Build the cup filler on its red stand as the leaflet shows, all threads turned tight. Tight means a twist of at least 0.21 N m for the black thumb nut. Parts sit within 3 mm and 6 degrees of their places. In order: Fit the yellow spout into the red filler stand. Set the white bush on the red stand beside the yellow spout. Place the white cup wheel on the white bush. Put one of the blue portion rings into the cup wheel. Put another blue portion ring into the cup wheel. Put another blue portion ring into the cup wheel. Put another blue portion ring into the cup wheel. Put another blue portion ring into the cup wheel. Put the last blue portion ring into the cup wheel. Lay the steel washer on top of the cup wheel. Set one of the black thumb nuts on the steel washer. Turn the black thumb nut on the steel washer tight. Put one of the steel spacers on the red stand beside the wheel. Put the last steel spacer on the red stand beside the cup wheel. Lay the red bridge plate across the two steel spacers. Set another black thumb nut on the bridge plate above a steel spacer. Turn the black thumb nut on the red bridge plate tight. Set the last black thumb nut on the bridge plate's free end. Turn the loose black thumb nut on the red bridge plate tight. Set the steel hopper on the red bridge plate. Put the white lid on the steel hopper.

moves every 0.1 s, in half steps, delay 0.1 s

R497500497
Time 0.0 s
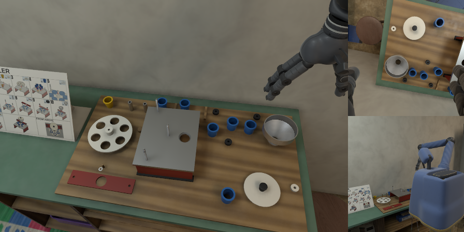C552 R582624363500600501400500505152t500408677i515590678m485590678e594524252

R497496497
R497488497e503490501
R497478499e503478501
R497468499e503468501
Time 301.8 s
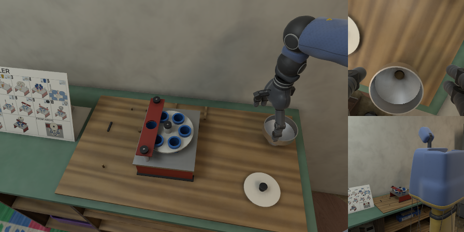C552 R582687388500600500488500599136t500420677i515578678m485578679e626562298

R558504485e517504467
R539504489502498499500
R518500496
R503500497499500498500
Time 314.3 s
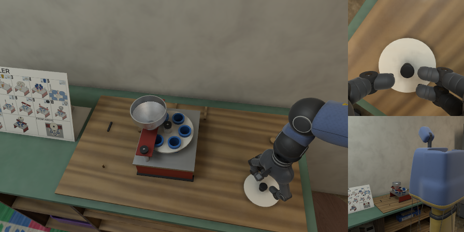C552 R572709335501600500454500589033t500472659i515527660m485527660e639575267

hold
R497516499e501512497
R497530499e502524499
R499538498
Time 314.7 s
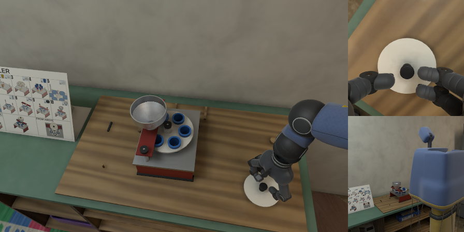C552 R571711335501600501454500589033t500472659i515527660m485527660e639576266

R499538498
R497532499
R497524497
R497512499
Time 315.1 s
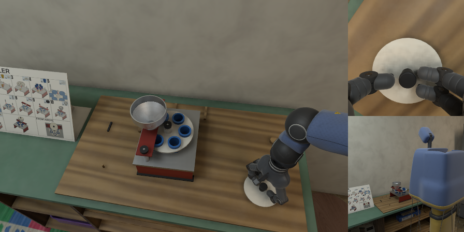C552 R572718335501600500454500589033t500472659i515527660m485527660e639580269

Re503518489
Re503514484
hold
hold
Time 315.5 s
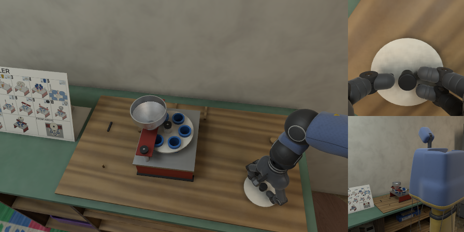C552 R572719335501600501454500589033t500472659i515527660m485527660e639582268

Rt500503500i500496500m500496500
Rt500509500i500495500m500495500
Rt500509500i500495500m500495500
Rt500503500i500495500m500495500
Rt500496500i500495500m500495500
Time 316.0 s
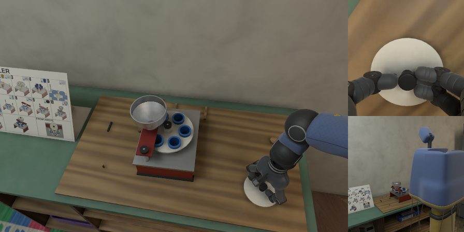C552 R572719335501600501454500589022t500478659i515522660m485522660e639582268

Rt500500498i500497499m500497499
Rt500506496i500495497m500496497
Rt500511494i500493495m500493495
hold
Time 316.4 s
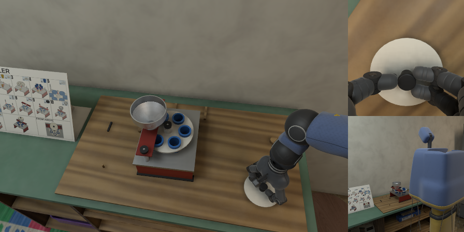C552 R571719335501600501454500589020t500477658i515519660m485519660e639582268

Rt500510496i500491497m500491497
hold
R497496497
R497492497
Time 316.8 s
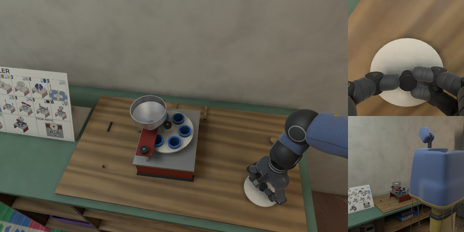C552 R572719335501600501454500589016t500480657i515518659m485518659e639582268

R497486499t500509497i500492497m500492497
R497482499t500507497i500493497m500493497
R497478499i500494497m500494497
R497474499t500506497i500495497
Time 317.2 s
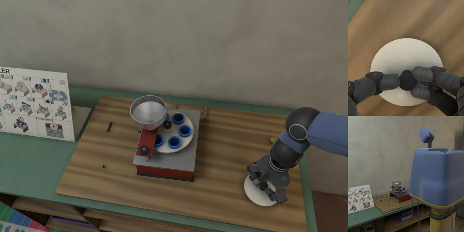C552 R571716335501600501454500589016t500480658i515518660m485518660e639582267

R492462501t500505498i500495498m500495498
R483448506m500496498
R465438516t500504498i500496498
R445430526
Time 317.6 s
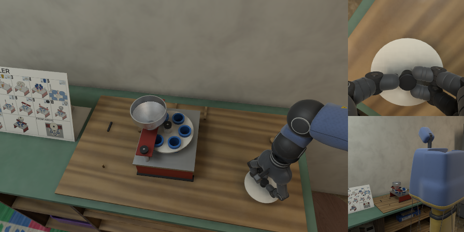C552 R570708335501600501454499589016t500479658i515518660m485518660e639580265

R431430533e478468568
R421434536
R416436540
R414440539
